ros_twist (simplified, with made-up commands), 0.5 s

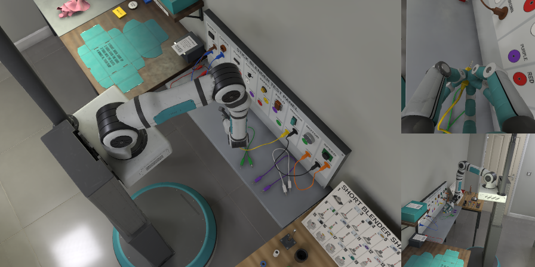R 536 -20 137, 47 60 -65, 60 -76 -26, 5, tips 0 -10 141, 8 -3 140, 6 7 141, -3 13 142, -12 -9 143. Base. Camera -69 -649 1692, 25 38 -89, 75 -66 -7

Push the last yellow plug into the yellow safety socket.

twist: {linear: {x: 0.033, y: -0.038, z: 0.046}, angular: {x: 0.19, y: 0.12, z: -0.64}}
gripper: {position: 0.003}
thumb: {thumb_x: 0.000, thumb_y: 0.000, thumb_z: 0.000}
index: {index_x: 0.000, index_y: 0.000, index_z: 0.000}
middle: {middle_x: 0.000, middle_y: 0.000, middle_z: 0.000}
ring: {ring_x: 0.000, ring_y: 0.000, ring_z: 0.000}
little: {little_x: 0.000, little_y: 0.000, little_z: 0.000}
cmd_vel: {linear: {x: 0.000, y: 0.000}, angular: {z: 0.000}}
